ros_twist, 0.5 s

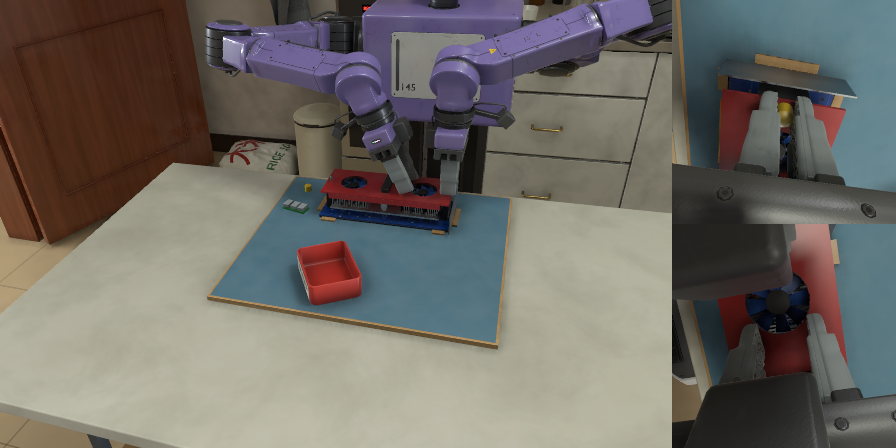R 440 0 81, 1 43 -90, 100 0 1, 36. L 438 77 79, 1 0 -100, 100 0 1, 13. Base. Camera 1385 178 610, -79 -27 -54, -29 95 -5

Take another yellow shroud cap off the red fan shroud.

right_twist: {linear: {x: 0.000, y: 0.000, z: 0.000}, angular: {x: 0.00, y: 0.00, z: 0.00}}
right_gripper: {position: 0.036}
left_twist: {linear: {x: 0.000, y: 0.000, z: 0.049}, angular: {x: 0.00, y: 0.00, z: 0.00}}
left_gripper: {position: 0.000}
cmd_vel: {linear: {x: 0.000, y: 0.000}, angular: {z: 0.000}}
